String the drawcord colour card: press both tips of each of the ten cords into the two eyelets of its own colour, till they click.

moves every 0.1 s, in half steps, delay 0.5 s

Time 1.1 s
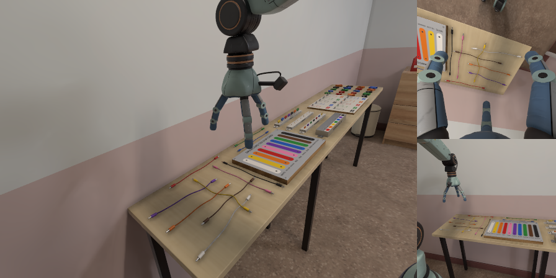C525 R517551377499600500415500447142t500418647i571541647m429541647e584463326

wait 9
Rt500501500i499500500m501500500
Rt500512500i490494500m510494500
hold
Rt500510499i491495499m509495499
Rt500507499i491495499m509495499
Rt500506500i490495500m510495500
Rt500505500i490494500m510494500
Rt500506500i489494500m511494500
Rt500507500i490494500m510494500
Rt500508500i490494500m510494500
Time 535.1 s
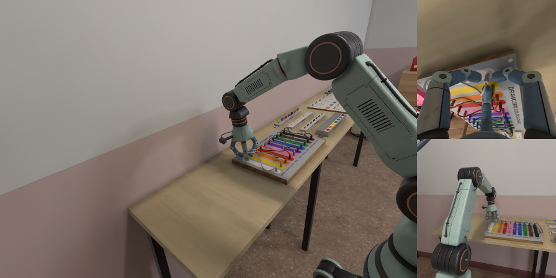C525 R530612444508600499516500599021t500482633i516510633m484510632e576512385

hold
R497498501t500505500i495497500m504497500
hold
Rt500505500i495497500m504497500
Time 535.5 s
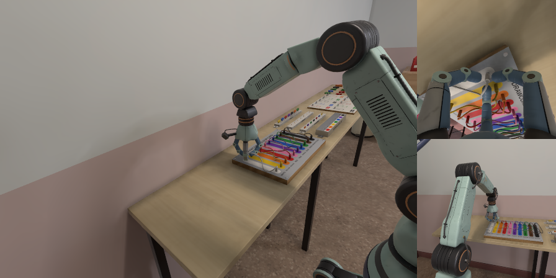C525 R530612443500600500526500596021t500482633i516510633m484510632e579509383

Rt500505500i495497500m504497500
Rt500505500i495497500m504497500
R499500502t500505500i495497500m504498500
R499504502t500501499i498499498m501500499
R500508500t500504497i494496495m506497496
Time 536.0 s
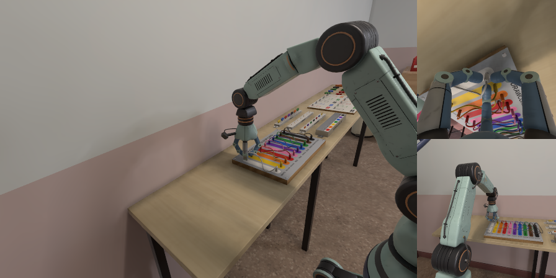C525 R530611444500600500526500597014t500486633i513508633m487508633e579510383

R500510500t500505497i493496495m507496496
R500510500t500505497i493495495m507496496
R500512500t500506497i492495495m508496496
R500514500i491495494m508495494
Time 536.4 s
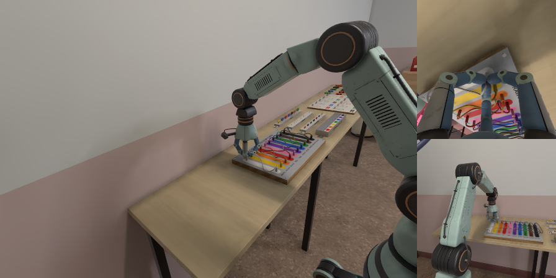C525 R530611444500600500526500597005t500490634i509505634m490505633e579510383

R500514500
R500512500t500507496i490494493m510494494
R500514500
R500518500t500508495i489493492m511494493
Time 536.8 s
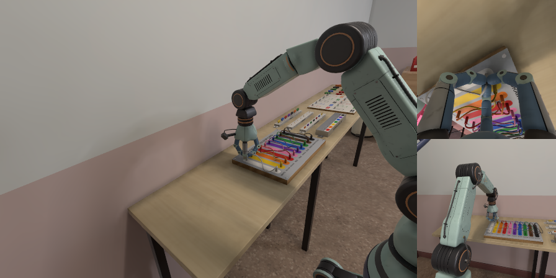C525 R530612444500600500526500597003t500491632i508505633m491505632e579510384

Ri488493491m512493492
Rt500509494m513493491
Rt500510494i487492490
Ri486492490m514492490
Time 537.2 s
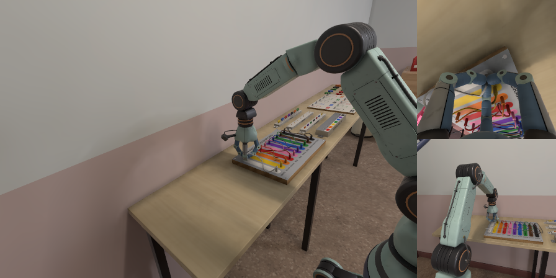C525 R530613444500600501526499597003t500491632i508505633m491505632e578510384

R500514500
R500508500t500505496i492495493m508495493
R500502500t500494499i503501498m498501498
R500500500t500487501i511506500m491506500
R500496500t500486502i512507501m489507502
R500492500t500491501m491506502
R500486500t500497500i504503501m496502501
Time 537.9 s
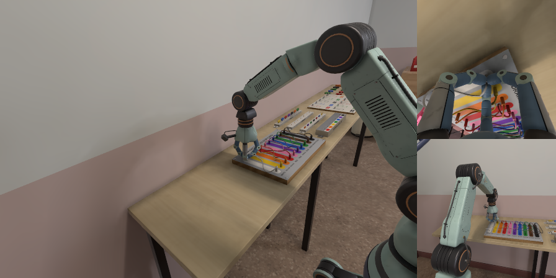C525 R530614444500600501526499597003t500491632i508505632m491505632e578510384

R500478500
R500466500
R497446493
R490430482
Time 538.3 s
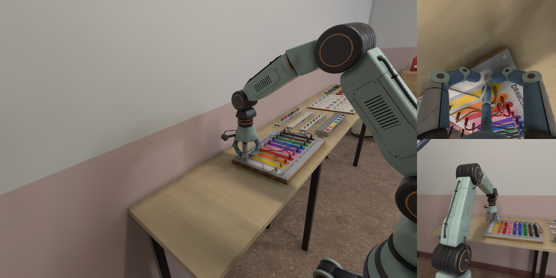C525 R530613444500600500526500597026t500478633i518510632m482510632e578510384

R478420457
R469420434
R462428420
R458440415
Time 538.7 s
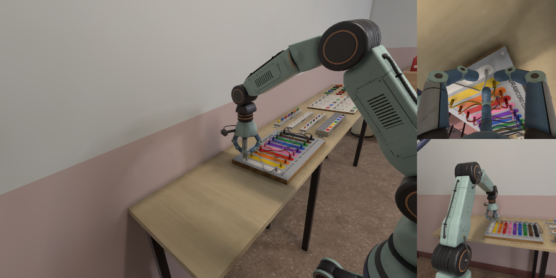C525 R530605443500600500526500597030t500477633i520512633m480511633e580508381

R460450419
R464454428
R470460440
R477470451
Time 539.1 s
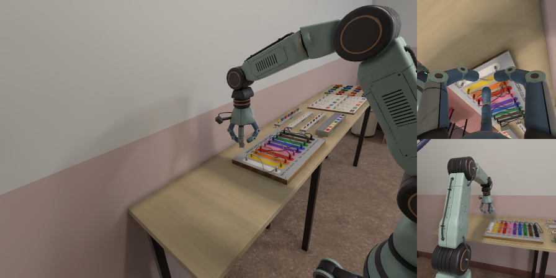C525 R524590433500600501526499597030t500477633i520512633m480511633e583504375

R483478465
R488486478
R493492488
hold
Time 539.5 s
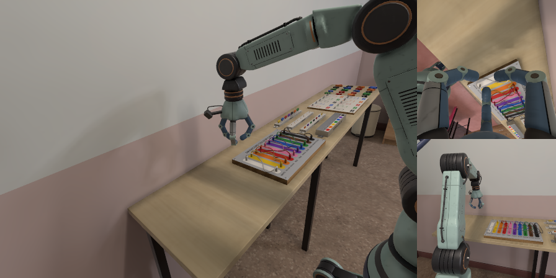C525 R516579416500600501526499597030t500477633i520512633m480511633e586500367

hold
hold
hold
hold
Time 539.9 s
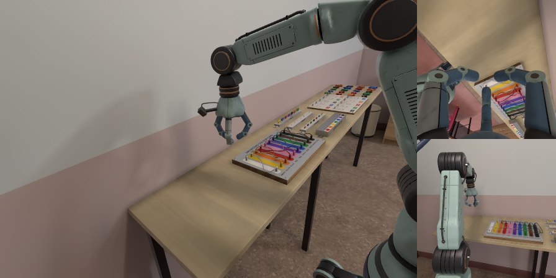C525 R513574409500600500526500597030t500477633i520512633m480511633e587499365

hold
hold
hold
hold
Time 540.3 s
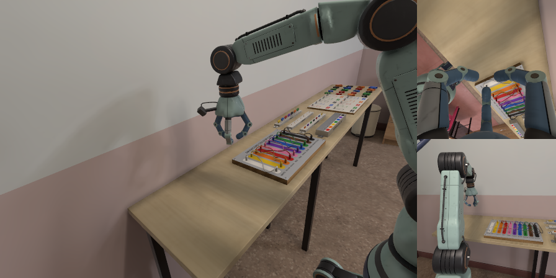C525 R513574409500600500526500597030t500477633i520512633m480511633e587499365

hold
hold
hold
hold
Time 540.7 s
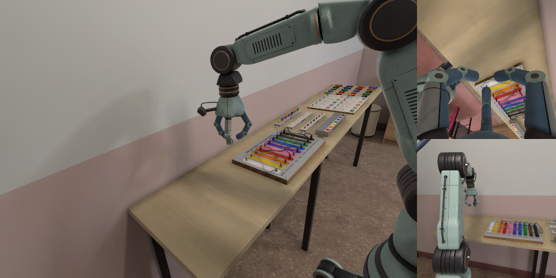C525 R513574409500600500526500597030t500477633i520512633m480511633e587499365

done
